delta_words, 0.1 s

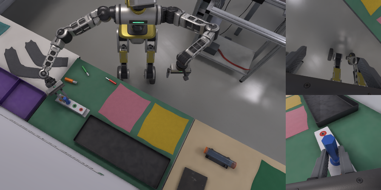R -455 1311 476, 60 50 -62, -72 0 -69, 22. L 264 1187 602, 0 100 0, -100 0 -2, 110. Base. Camera 1382, 4 93 37, 100 -4 0

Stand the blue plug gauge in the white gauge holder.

R down 5 close 22 L right 0 B500500500
